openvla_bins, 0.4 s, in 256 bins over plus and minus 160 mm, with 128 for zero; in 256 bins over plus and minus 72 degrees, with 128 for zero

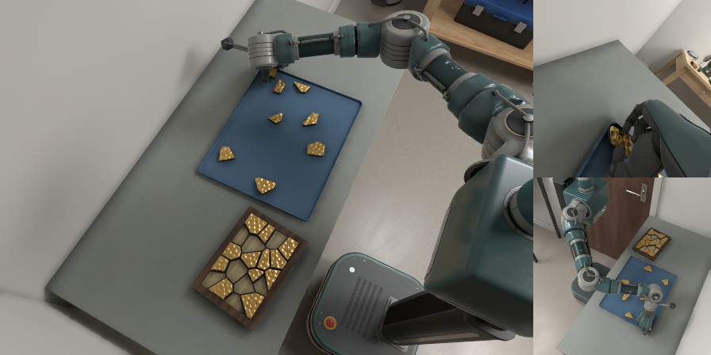R 10 -312 1125, 0 42 91, 33 -86 40, 13, tips 18 27 107, 18 66 108, 6 44 68, -10 40 60, -21 39 54. Base. Camera 1759, 0 -42 -91

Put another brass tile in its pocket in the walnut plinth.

129 134 104 128 126 124 0 128 128 128 128 128 128 128 128 126 128 129 127 128 129 126 128 128 128
